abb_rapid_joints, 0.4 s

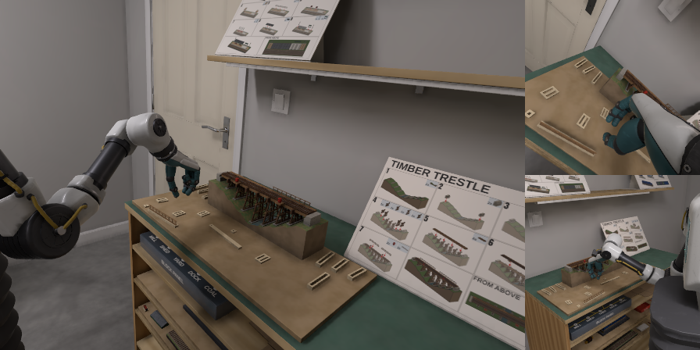R joints 10 17 112 0 -87 27, 472 -348 107, 2 -1 -100, 91 -42 2, 18, tips 15 30 124, 23 63 125, 7 63 125, -10 40 66, -21 39 60. Torso joints 410. Base. Camera -277 -765 462, 92 22 -32, 27 -96 9
MoveAbsJ [9.9,17.1,111.8,0.3,-86.6,27.1], vmax, fine, tool0;
g_MoveTo 18.1;
Set_thumb [15.1,30.3,124.1];
Set_index [23.3,63.4,125.2];
Set_middle [6.6,63.4,125.3];
Set_ring [-10.1,40.1,66.2];
Set_little [-21.2,39.4,59.6];
Set_torso [410.3];
Set_base [0.0,0.0,0.0];

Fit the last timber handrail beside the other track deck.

MoveAbsJ [7.0,4.3,109.6,-11.1,-82.1,23.4], vmax, fine, tool0;
g_MoveTo 18.3;
Set_thumb [15.1,29.6,124.0];
Set_index [23.3,63.5,125.2];
Set_middle [6.5,63.5,125.3];
Set_ring [-10.2,40.4,65.4];
Set_little [-21.1,39.5,59.0];
Set_base [-0.1,0.1,0.0];
